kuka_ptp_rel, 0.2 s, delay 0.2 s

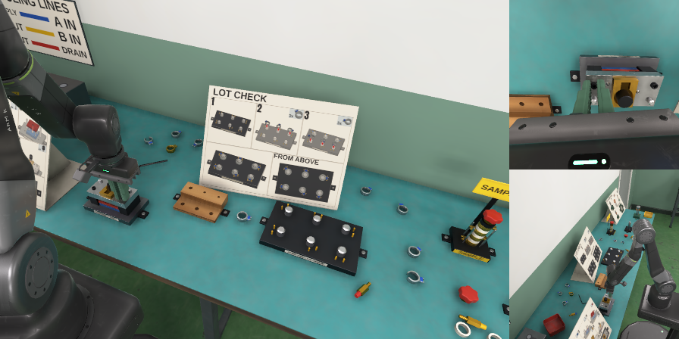R joints -25 34 118 1 28 -162, 381 79 82, 0 0 -100, -12 99 0, 9. Torso joints 482. Base. Camera -40 -415 716, 70 23 -68, 36 -93 5

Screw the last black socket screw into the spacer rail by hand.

PTP_REL {A1 -0.01, A2 -0.03, A3 0.10, A4 -0.03, A5 -0.22, A6 23.75}
GRIP(0.4)
